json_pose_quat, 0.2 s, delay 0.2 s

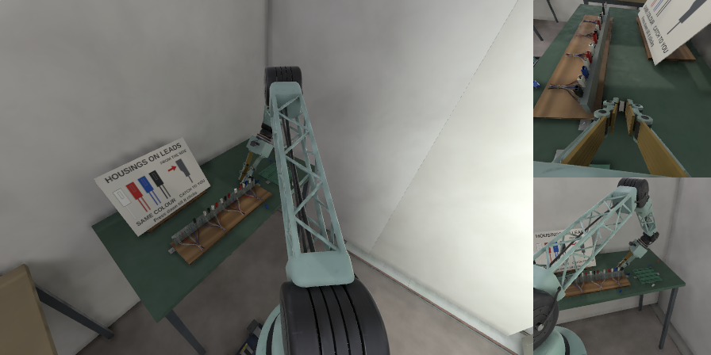R 735 -483 31, 6 64 -76, 100 -10 -1, 19. Camera 34 145 820, 49 -58 -64, -76 -64 0
{"arm": {"position": [0.735, -0.483, 0.031], "rotation": [0.234, -0.697, -0.629, -0.251], "gripper": 0.019}}

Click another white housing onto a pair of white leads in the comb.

{"arm": {"position": [0.734, -0.487, 0.027], "rotation": [0.309, -0.660, -0.593, -0.342]}}
